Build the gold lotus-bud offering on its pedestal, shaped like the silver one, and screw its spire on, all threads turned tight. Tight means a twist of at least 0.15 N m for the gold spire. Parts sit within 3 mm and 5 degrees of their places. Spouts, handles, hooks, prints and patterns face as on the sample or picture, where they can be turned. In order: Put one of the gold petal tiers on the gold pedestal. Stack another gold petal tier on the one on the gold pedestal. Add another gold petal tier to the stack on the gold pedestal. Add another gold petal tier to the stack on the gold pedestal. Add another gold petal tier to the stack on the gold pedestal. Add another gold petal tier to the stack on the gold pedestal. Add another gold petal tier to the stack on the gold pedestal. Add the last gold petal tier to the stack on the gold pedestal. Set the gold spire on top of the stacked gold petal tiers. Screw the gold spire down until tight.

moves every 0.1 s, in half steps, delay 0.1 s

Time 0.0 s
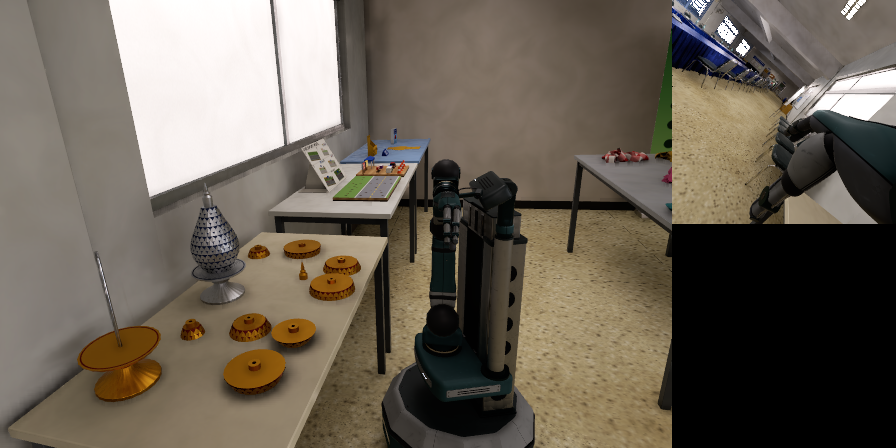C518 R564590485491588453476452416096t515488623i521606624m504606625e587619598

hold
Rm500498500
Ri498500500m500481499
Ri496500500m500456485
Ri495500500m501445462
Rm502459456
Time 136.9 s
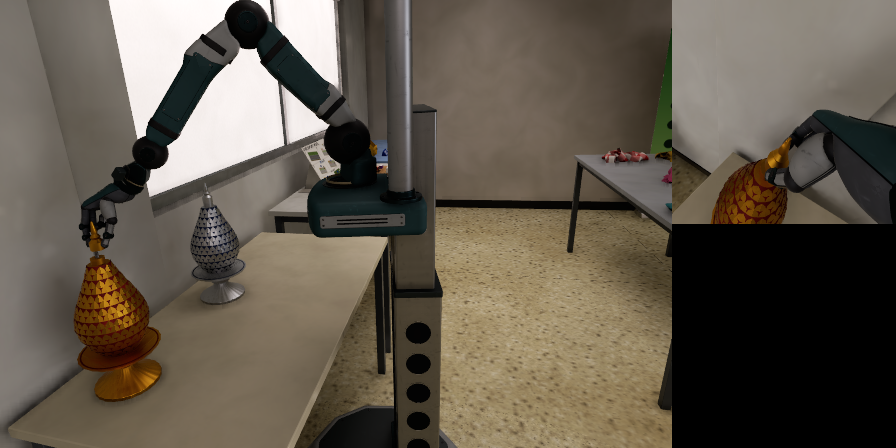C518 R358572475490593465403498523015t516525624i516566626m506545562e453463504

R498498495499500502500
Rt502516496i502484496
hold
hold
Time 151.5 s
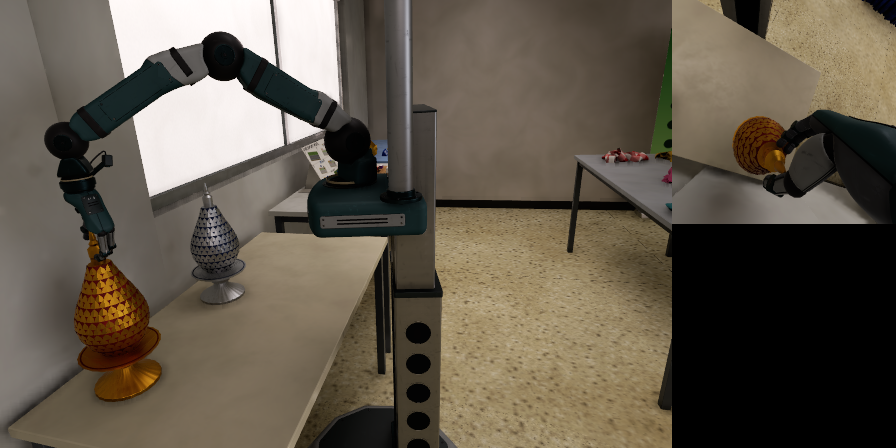C518 R359573473445580524573560468044t515517624i524576626m506576626e442476493

R501498512500420500500
R499500506500448500500t500505500i500494500m500494500
R499500502500474500500t500499500i500499500m500499500
Rt500505499i500497499m500497499
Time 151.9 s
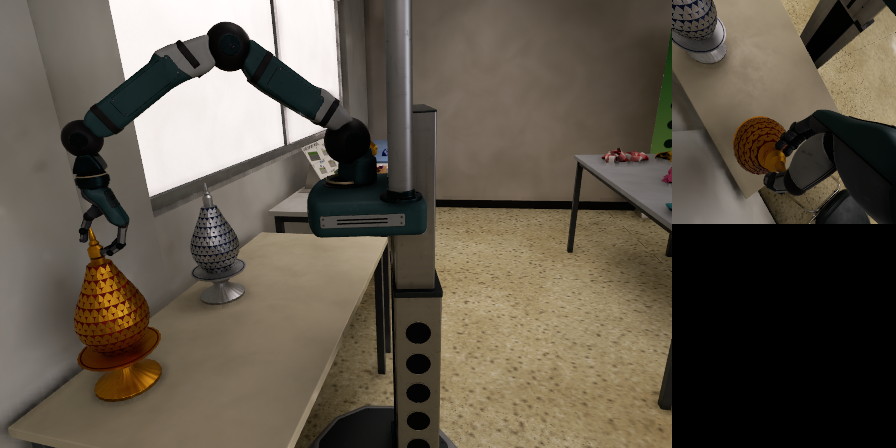C518 R359573473440580494579560508035t515520624i524571626m506571626e444474495

R500502500500498500500t501512498i499494499m500495498
Rt501516497i499492498m500493497
Rt501513497
Rt500513497i499491498m500491497
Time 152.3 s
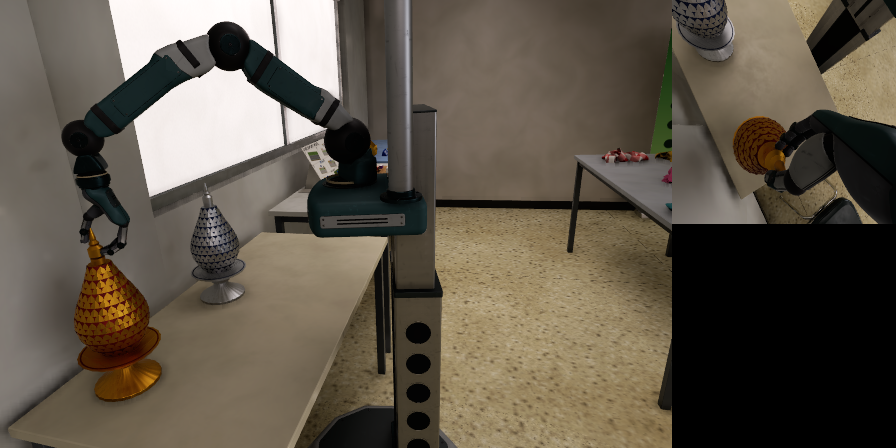C518 R359573473441580493579560510031t516524624i524569625m506570625e443474495

R500500500499514502500t500512498
R500500496499536502500
R500500491499564502500
R497500488499592502500
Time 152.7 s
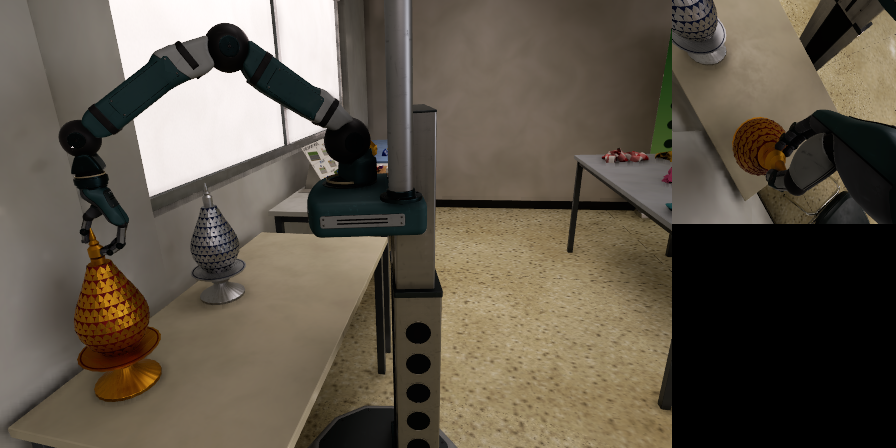C518 R359573473441581503581559496030t515525623i524568625m507570625e442476494

R496502485500610504500
R492502485500614504500
R488502488501614503500
R487502490501616503500
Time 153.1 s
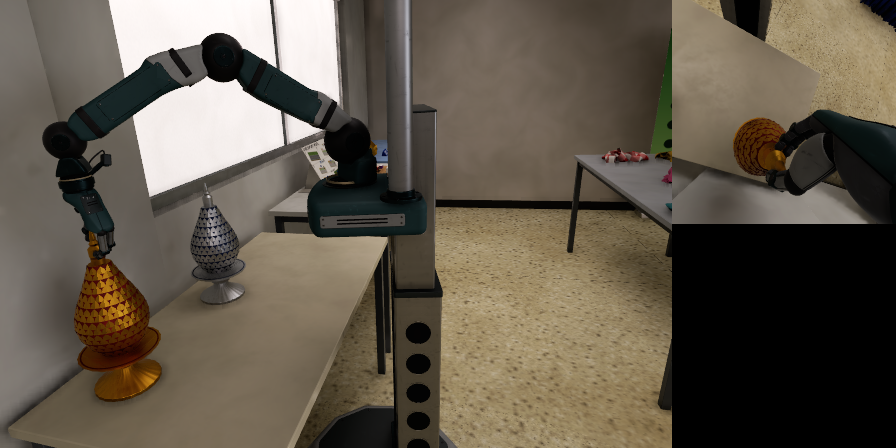C518 R359573472461580545555560441030t515524623i524568625m507570625e438483491

R485502493500616504500
R484502497500616504500
R485502500501616503500
R483502503500616500500
